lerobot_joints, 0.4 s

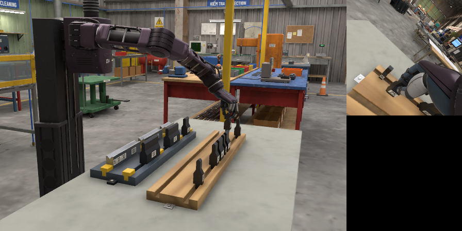R joints 88 16 -117 72 56 -58 92, 633 -62 112, 0 0 -100, 96 -29 0, 7, tips 13 29 104, 19 49 105, 6 49 105, -9 34 48, -18 35 43. Torso joints 773. Base. Camera 542 -1367 404, -10 97 -22, 99 11 2
{"j1.pos": 88.5, "j2.pos": 15.8, "j3.pos": -116.8, "j4.pos": 71.7, "j5.pos": 55.5, "j6.pos": -58.0, "j7.pos": 92.3, "grip.pos": 9, "thumb_x.pos": 12.7, "thumb_y.pos": 28.8, "thumb_z.pos": 104.2, "index_x.pos": 19.4, "index_y.pos": 48.6, "index_z.pos": 105.5, "middle_x.pos": 5.8, "middle_y.pos": 48.8, "middle_z.pos": 105.4, "ring_x.pos": -8.6, "ring_y.pos": 34.2, "ring_z.pos": 47.7, "little_x.pos": -18.1, "little_y.pos": 34.6, "little_z.pos": 42.8, "t1.pos": 773.0, "forward.pos": 0.0, "left.pos": 0.0, "turn_left.pos": 0.0}

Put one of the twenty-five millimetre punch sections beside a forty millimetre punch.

{"j1.pos": 93.7, "j2.pos": 27.6, "j3.pos": -120.1, "j4.pos": 103.7, "j5.pos": 46.2, "j6.pos": -69.6, "j7.pos": 109.9, "grip.pos": 0, "thumb_x.pos": 14.7, "thumb_y.pos": 44.8, "thumb_z.pos": 98.2, "index_x.pos": 18.2, "index_y.pos": 40.8, "index_z.pos": 102.7, "middle_x.pos": 5.2, "middle_y.pos": 41.2, "middle_z.pos": 102.1, "ring_x.pos": -8.6, "ring_y.pos": 35.0, "ring_z.pos": 47.0, "little_x.pos": -18.0, "little_y.pos": 35.4, "little_z.pos": 42.9, "t1.pos": 771.3, "forward.pos": -0.2, "left.pos": 0.0, "turn_left.pos": 0.0}
